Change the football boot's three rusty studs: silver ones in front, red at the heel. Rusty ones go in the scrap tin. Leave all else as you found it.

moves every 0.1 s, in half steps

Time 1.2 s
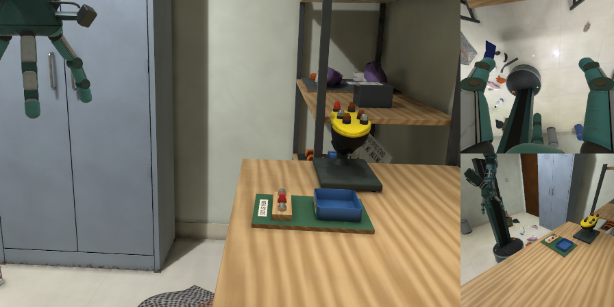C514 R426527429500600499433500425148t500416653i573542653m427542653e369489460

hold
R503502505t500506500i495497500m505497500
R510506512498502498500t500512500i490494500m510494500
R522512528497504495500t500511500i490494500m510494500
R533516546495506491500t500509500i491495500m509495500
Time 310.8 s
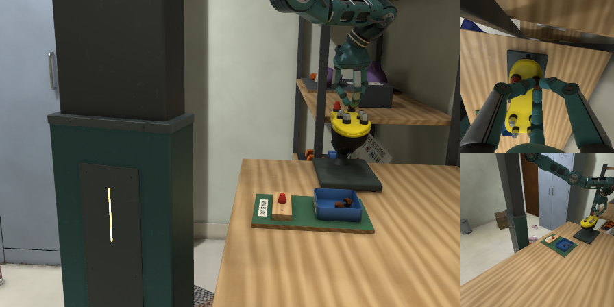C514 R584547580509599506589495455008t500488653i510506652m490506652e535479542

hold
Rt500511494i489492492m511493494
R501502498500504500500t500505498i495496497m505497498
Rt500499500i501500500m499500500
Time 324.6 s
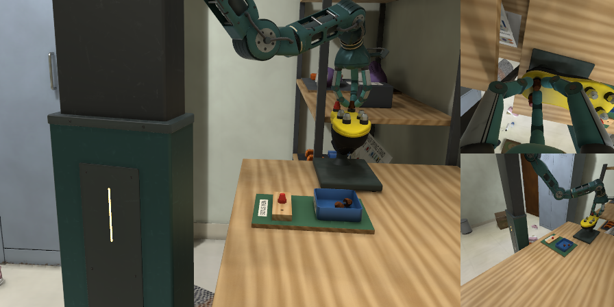C514 R585547580509599505464508407015t500484652i513508653m486508653e514506533

R498500499500496500500t500504500i496498500m505497500
Rt500504500i496497500m501500500
R500500500500496500500t500501500i499500500m502499499
Rt500504498i494497497m507496496
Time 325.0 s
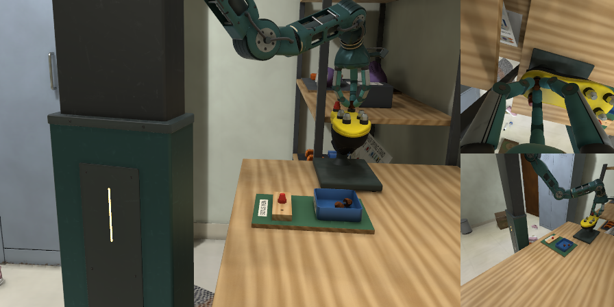C514 R584547580509599506466508406011t500486653i511507653m487507653e515506533

R500502500496472498500t500508495i490494493m512493493
R500502500493436496500t500508496
R500500500491408496500i491495495m510494495
R501500498491398496500t500507497
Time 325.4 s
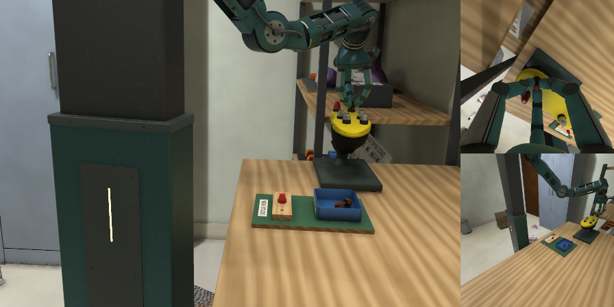C514 R584548580509599505512504401009t500486652i511506652m489506652e520502534

R501500498491398496500t500508496i490494494m510494494
R500500500491398496500t500509495i488493493m512493493
R500500500491398496500t500510495i487492492m513492492
R500500500491398496500
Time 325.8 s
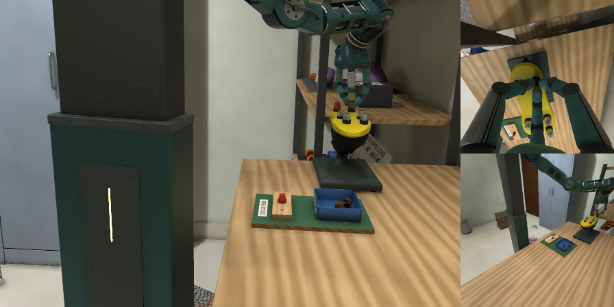C514 R584548580509599505575497434008t500487651i511506652m489506652e531489538

R498500499493424496500
R498500499496462498500t500508496i489493493m510494494
Rt500506498i491494495m508495496
hold
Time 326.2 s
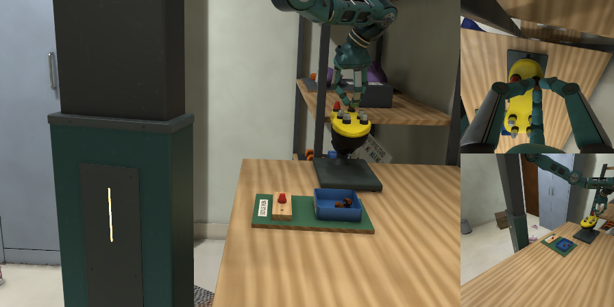C514 R584548580509599506589495455009t500487652i511506652m489506652e536479542

Rt500507497i490494494m509494495
Rt500503498i495497497m505497497
Rt500500499i500500499m500500499
R499500497500504500500t500499500i501500500m499500500
Rt500498500i501501500m498501500
R500498500502530501500t500498500i501501500m498501500
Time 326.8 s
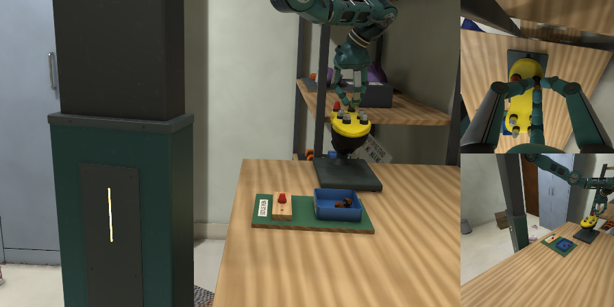C514 R584547580509599505588495454012t500485652i513507653m488507652e535480542

R502500501505568503500t500498500m498501500
R500500500509598504500
R498500499511608505500i501501500m499501500
R498500499511612505500
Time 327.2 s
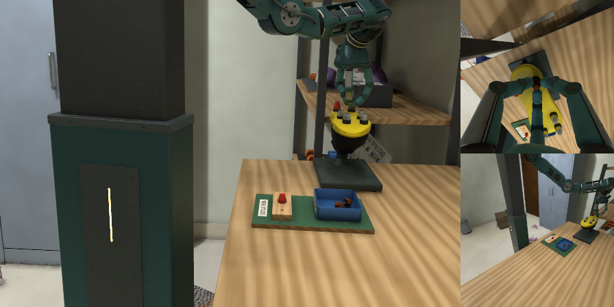C514 R585547580509599505547500412015t500483652i513508652m486508652e527494536

R498500499511612505500i502501500m498501500
R499500502511612505500
R499500502511612505500
R499500502511610505500
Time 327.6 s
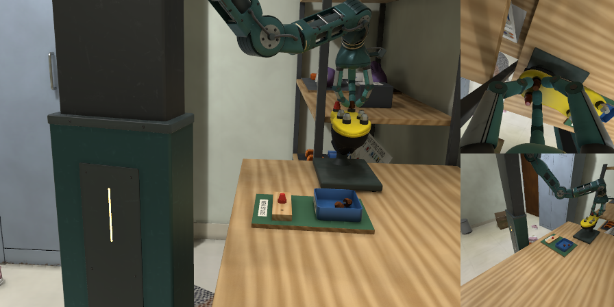C514 R585547580509600505471507405018t500483652i515509653m485509652e516505533

R497500501511612505500t500499500
R499500502507588504500
R499500502504546502500
Rt500500501
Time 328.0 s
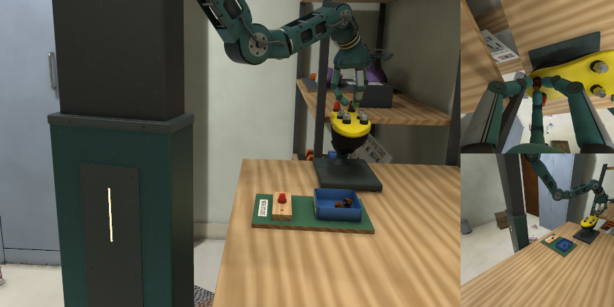C514 R584547580509599505422510438019t500482652i515509653m485509652e510509535

hold
R500500500500500500500
hold
hold
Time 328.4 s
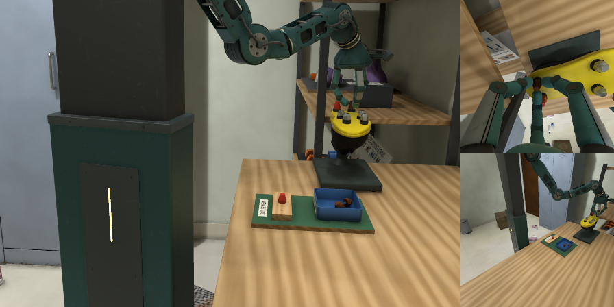C514 R585547580509599505422510438019t500482653i515509653m485509652e510509535

R499500502500498500500t500506500i496497500m504498501
hold
R500500500500496500500t500506500i495497500m504498500
Rt500501499i495497499m506497499
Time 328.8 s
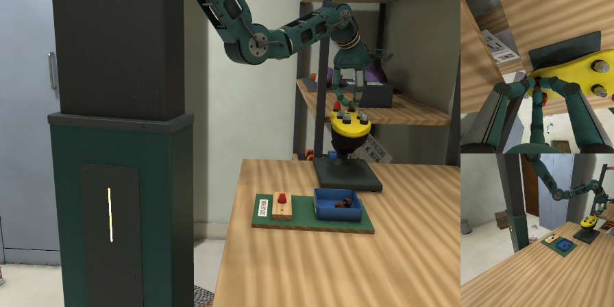C514 R584547580509599505423510437011t500487654i512507653m487507653e510509535

R498500499498496499500t500504498i497498498m504498498
R498502499498490499500t500508496i492496495m509495495
R498502499495454497500t500512494i488493492m514492491
R499500497493414496500t500513494i486492492
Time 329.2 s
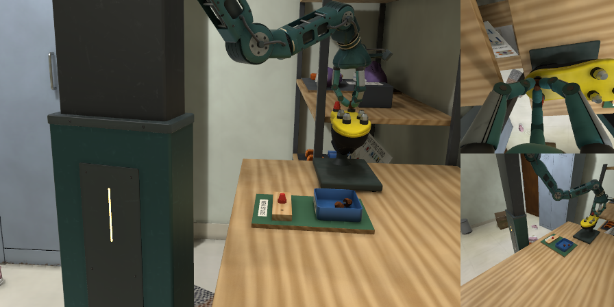C514 R584548580509599505438509422009t500487653i511506652m489506652e511509534

R501500498491392496500i487492492
R501500498489386495500
R499498497489386495500m513492492
R499498497491392496500
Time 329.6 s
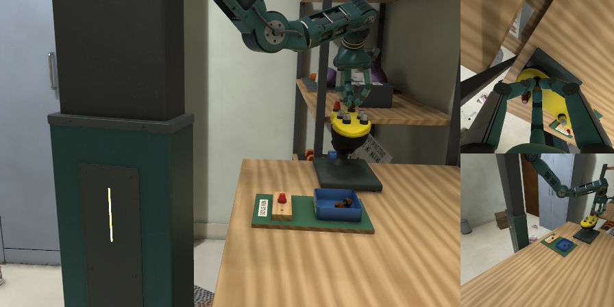C514 R584547580509599505512503401008t500488653i511506652m489506652e520502534

R501496498495428497500
R501494498498468499500
R501494498
hold
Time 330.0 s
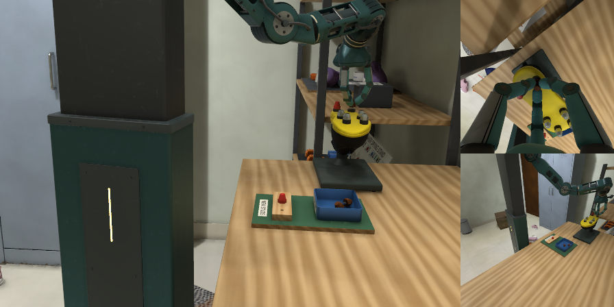C514 R584546580509599505534502406008t500488653i511506652m489506652e524497535

R498498499
hold
R500500500
hold
R500498500500502500500
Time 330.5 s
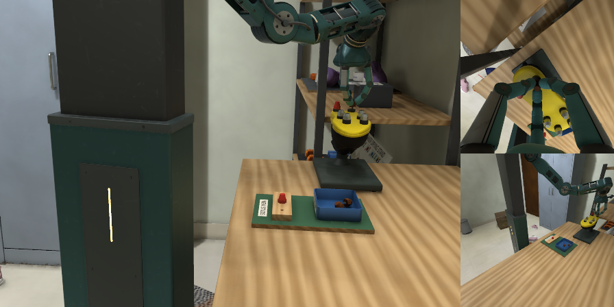C514 R584546580509599505534502406008t500488653i511506652m489506652e525497535

R498484499503516499500
R497472496506532496500
R494462481509546496500
R487462460509550496500
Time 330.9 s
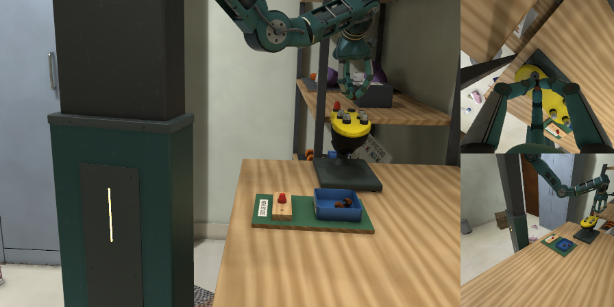C514 R584540577513599507511506401008t500488653i511506652m489506652e521502533

R481472428505544494500
R473486402501536494500
R471492389501530494500
R470494386501528494500
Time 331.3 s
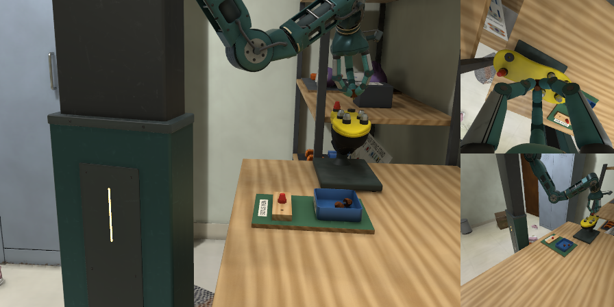C514 R579537558519598505486508401008t500488653i511506652m489506652e510512524

R470494386501530494500
R469494388500530496500
R471494389501528494500
R471494389501528494500
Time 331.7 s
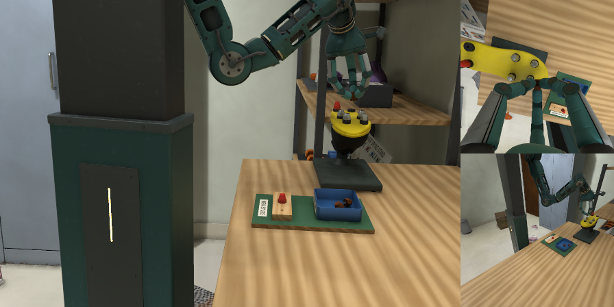C514 R573536535524597503466511406008t500488653i511506652m489506652e499518514

R470496386501530494500i487491492m513492493
R472498387501530494500i488491492m513492493
R471510389504528493500t500512494i488491492m513492493
R473524394504528493500i488491492m513492492
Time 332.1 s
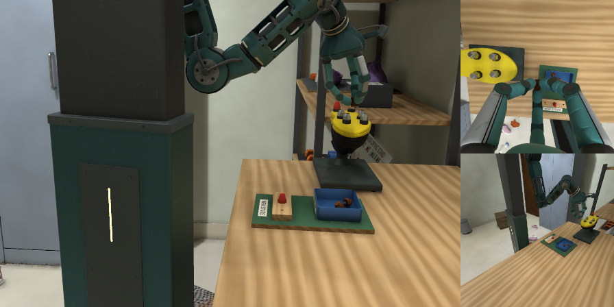C514 R567537511529596500448516416008t500488653i511506652m489507653e489522507

R474552404501526494500i488491492m513492492
R480574420500522496500i488491492m513492492
R481594435499518497500i488491492m513492492
R485598445499516497500i488491493m513492493
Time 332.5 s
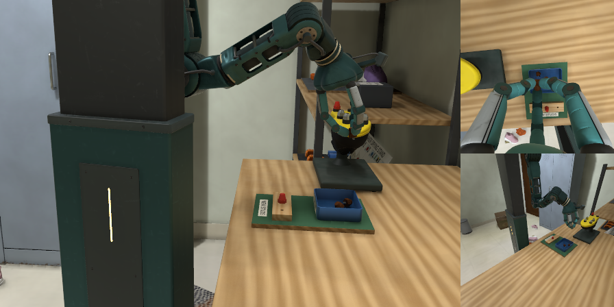C514 R562552495532595496437518424008t500488653i511506652m489507652e477524507

R487600451499516497500i488491493m513492493
R489592454499514497500i488491493m513492493
R491572464499512497500i488491492m513491492
R493550474499508497500i488491492m513491492
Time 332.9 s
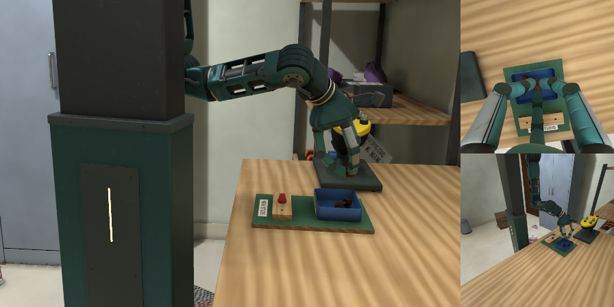C514 R560569487533594493430519431008t500488653i511506652m489507653e471525509

R496526487i488491492m513491492
Ri488491492m513491492
R500500500i488491492m513491492
Ri488491492m513491492
Ri488491492m513491492
Ri488491492m513491492
Ri488491492m513491492
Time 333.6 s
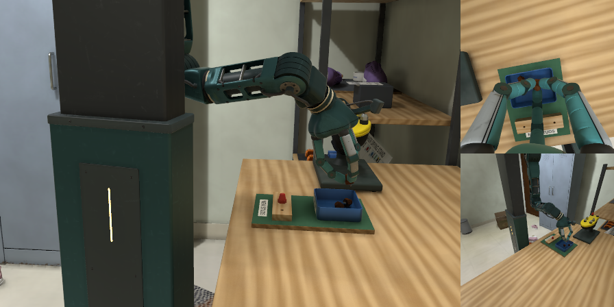C514 R560571486533594492430519431008t500488653i511506652m489507653e470525509

Ri488491492m513491492
Ri488491492m513491492
Ri488491492m513491492
R500512500i488491492m513491492
R499532502500502500500i488491492m513491492
R499548502i488491492m513491492
R499552502i488491492m513491492
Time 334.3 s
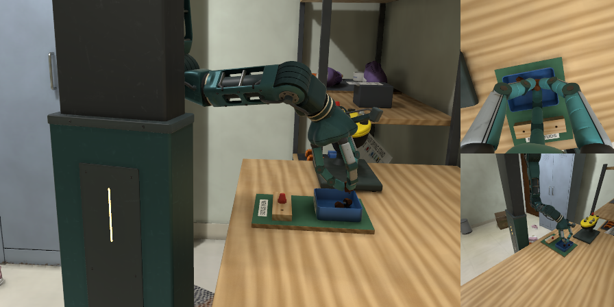C514 R560577486533594492429519432008t500488653i511506652m489507653e470525509

R500548500i488491492m513491492
R500538500i488491492m513491492
R498526499i488491493m513491492
Ri488491493m513491492
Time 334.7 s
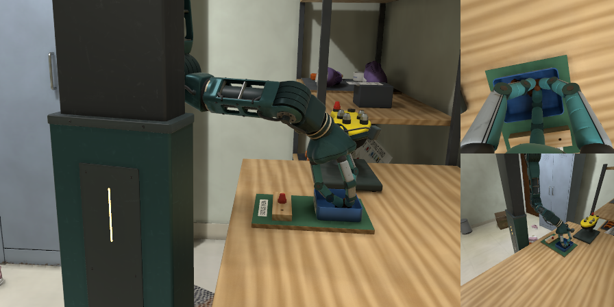C514 R560585486533594492429519432008t500488653i511506652m489507653e470525509

Ri488491492m513491492
Ri488491492m513491492
Ri488491492m513491492
Ri488491492m513491492
R502500501i488491492m513491492
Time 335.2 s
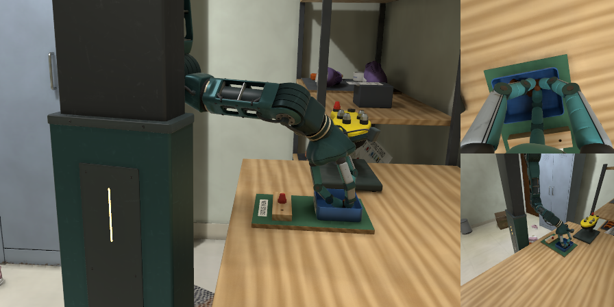C514 R560585486533594492429519432008t500488653i511506652m489507653e470525509

Ri488491492m513491492
Ri488491492m513491492
R502500501i489491492m513491492
Ri489491493m513491492
